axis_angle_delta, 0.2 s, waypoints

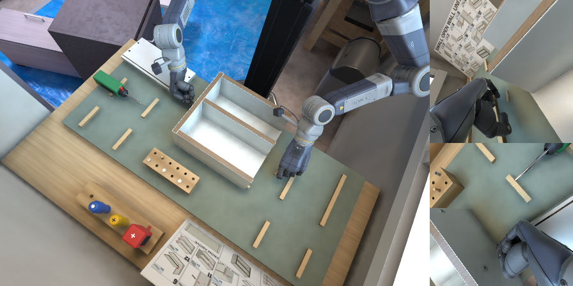R 446 -75 71, 0 87 -50, 33 -47 -82, 0, tips 21 44 80, 17 48 124, 6 43 74, -10 40 67, -22 39 60. L 454 311 45, -2 21 -98, -100 -5 1, 21, tips 17 -21 107, 17 -72 107, 6 -43 74, -10 -40 66, -21 -39 60. Base. Camera 800 183 840, -33 -14 -93, -55 83 7

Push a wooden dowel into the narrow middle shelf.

right position: 0.0 0.0 0.0; thumb: 0.0 0.0 0.0; index: 0.0 0.0 0.0; middle: 0.0 0.0 0.0; ring: 0.0 0.0 0.0; little: 0.0 0.0 0.0
left position: 0.0 0.0 0.0; rotation: -0.36 -0.31 0.88 3.4; gripper: 1.4; thumb: 0.0 -0.5 0.0; index: 0.0 0.5 0.0; middle: 0.0 0.0 -0.1; ring: 0.0 0.0 0.0; little: 0.0 0.0 0.0
base: 0.0 0.0 0.0
